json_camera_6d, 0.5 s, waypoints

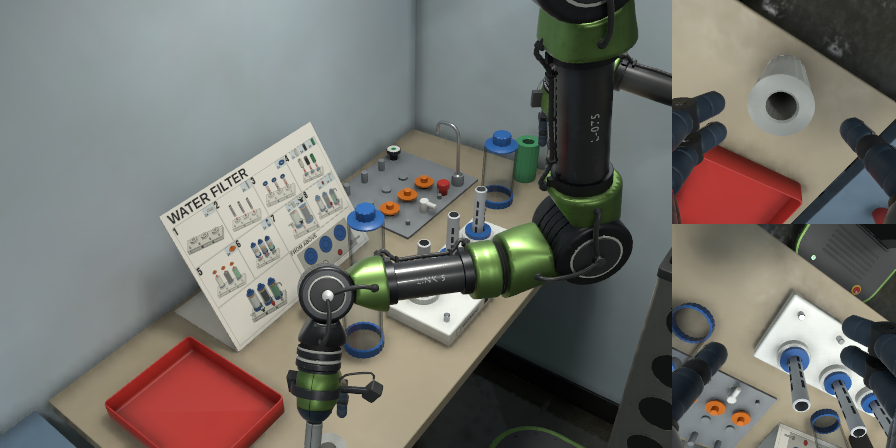R 429 -147 1369, 6 82 57, -1 57 -82, 79, tips 0 -49 146, 12 47 147, -12 47 147. L -14 306 979, 7 77 63, -24 63 -74, 79, tips 0 49 146, 12 -48 147, -12 -48 147. Base. Camera 1774, -6 -80 -60
{"right": {"position": [0.429, -0.147, 1.369], "rotation": [0.998, -0.043, -0.042, -0.010, 0.572, -0.820], "gripper": 0.079, "thumb": [0.000, -0.049, 0.146], "index": [0.012, 0.047, 0.147], "middle": [-0.012, 0.047, 0.147]}, "left": {"position": [-0.014, 0.306, 0.979], "rotation": [0.968, 0.096, -0.231, -0.239, 0.628, -0.741], "gripper": 0.079, "thumb": [0.000, 0.049, 0.146], "index": [0.012, -0.048, 0.147], "middle": [-0.012, -0.048, 0.147]}, "base": [0.000, 0.000, 0.000]}

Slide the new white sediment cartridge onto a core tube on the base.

{"right": {"position": [0.429, -0.147, 1.369], "rotation": [0.998, -0.043, -0.042, -0.010, 0.572, -0.820], "gripper": 0.080, "thumb": [0.000, -0.049, 0.145], "index": [0.012, 0.048, 0.147], "middle": [-0.012, 0.048, 0.147]}, "left": {"position": [-0.014, 0.325, 0.996], "rotation": [0.968, 0.096, -0.231, -0.239, 0.628, -0.740], "gripper": 0.070, "thumb": [0.000, 0.045, 0.146], "index": [0.012, -0.042, 0.147], "middle": [-0.012, -0.042, 0.147]}, "base": [0.001, 0.000, 0.000]}
